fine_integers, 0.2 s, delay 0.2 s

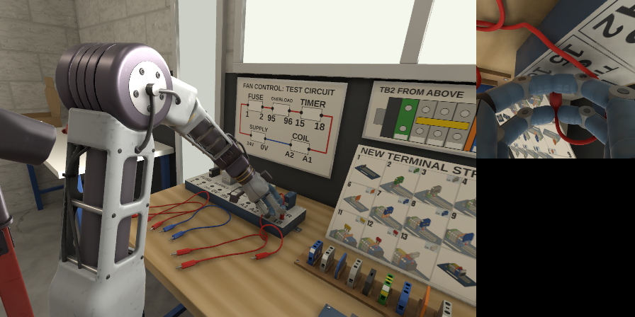R 824 9 863, 46 -51 -73, 76 65 3, 0, tips 18 -7 130, 18 3 130, -18 9 131, -18 -9 131. Base. Camera 247 -312 1246, 72 62 -32, 66 -75 5
82402,908,86250,10263,21899,-3672,0,1842,-655,12997,1842,269,13021,-1842,914,13087,-1842,-899,13076,0,0,0

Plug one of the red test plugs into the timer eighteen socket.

82549,661,84703,10281,21941,-3689,0,1842,1244,11493,1842,-2533,10422,-1842,-1999,10595,-1842,1998,10581,0,1,0
